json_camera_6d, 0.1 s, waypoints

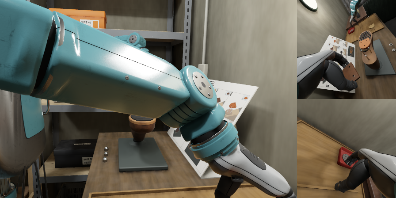R 151 194 316, -1 99 15, 97 5 -26, 71, tips 15 4 124, 21 90 126, 4 90 125. L -1 -52 927, -2 99 15, -65 -13 75, 53, tips 15 -10 124, 24 -78 125, 7 -78 125. Base. Camera 314, 2 -99 -15
{"right": {"position": [0.151, 0.194, 0.316], "rotation": [0.261, -0.138, 0.955, 0.965, 0.050, -0.257], "gripper": 0.071, "thumb": [0.015, 0.004, 0.124], "index": [0.021, 0.090, 0.126], "middle": [0.004, 0.090, 0.125]}, "left": {"position": [-0.001, -0.052, 0.927], "rotation": [-0.757, 0.080, -0.649, -0.653, -0.128, 0.746], "gripper": 0.053, "thumb": [0.015, -0.010, 0.124], "index": [0.024, -0.078, 0.125], "middle": [0.007, -0.078, 0.125]}, "base": [0.000, 0.000, 0.000]}

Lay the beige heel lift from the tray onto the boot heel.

{"right": {"position": [0.082, 0.186, 0.348], "rotation": [0.113, -0.144, 0.983, 0.993, 0.037, -0.109], "gripper": 0.072, "thumb": [0.015, 0.003, 0.124], "index": [0.021, 0.090, 0.126], "middle": [0.004, 0.091, 0.125]}, "left": {"position": [-0.001, -0.052, 0.926], "rotation": [-0.750, 0.079, -0.657, -0.661, -0.124, 0.740], "gripper": 0.038, "thumb": [0.016, -0.021, 0.124], "index": [0.023, -0.072, 0.124], "middle": [0.007, -0.073, 0.123]}, "base": [0.000, 0.000, 0.000]}
